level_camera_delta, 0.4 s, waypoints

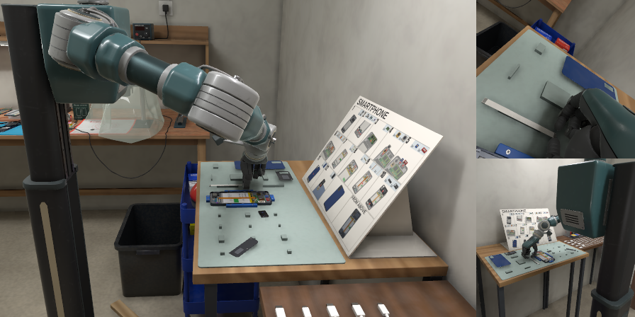R 32 452 1028, -6 100 2, 0 -2 100, 4, tips 17 33 106, 18 61 108, 6 43 74, -10 40 66, -21 39 60. Base. Camera 1306, 1 33 94, 100 -2 0

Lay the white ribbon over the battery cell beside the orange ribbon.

R500500500500500500496t500505500i500494500m500500500r501500500l500500500 B500500500
